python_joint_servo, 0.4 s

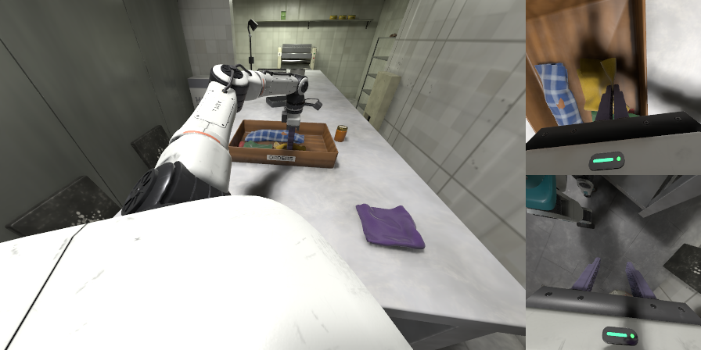R joints 112 70 -91 131 108 -100 -28, 320 -275 129, 0 0 -100, 100 0 0, 61. L joints -51 111 31 50 109 -77 -51, 427 709 61, 6 12 -99, -42 -90 -13, 4. Torso joints 401. Base. Head 72 38. Camera 97 82 443, 24 75 -62, 95 -31 0
right.servo_j([1.953, 1.226, -1.592, 2.281, 1.892, -1.741, -0.494])
right.gripper.move(0.061)
left.servo_j([-0.889, 1.940, 0.548, 0.880, 1.906, -1.338, -0.896])
left.gripper.move(0.004)
torso.move(0.401)
base.move(0.000, 0.000, 0.000)
head.move(1.257, 0.663)

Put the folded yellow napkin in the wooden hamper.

left.servo_j([-0.923, 1.951, 0.564, 0.854, 1.968, -1.395, -0.919])
left.gripper.move(0.005)
